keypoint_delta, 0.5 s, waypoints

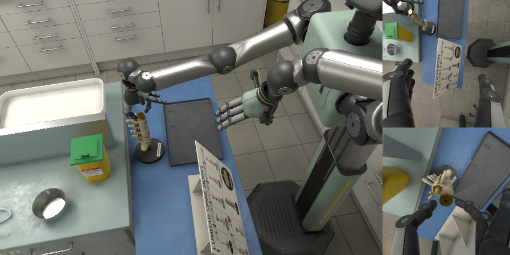R -246 988 842, 1 100 1, 79 -1 61, 36, tips 0 -28 145, 23 103 129, 0 26 146, -23 102 129. L 121 733 585, -28 93 23, 96 25 13, 126, tips 0 76 145, 23 -74 147, 0 -74 147, -23 -74 147. Base. Camera 1274, -3 79 61, 100 4 0

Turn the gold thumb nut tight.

R500500502553500473446501524t500499500i500500500m500500500r500501499 L500500500500500500500500500 B500500500
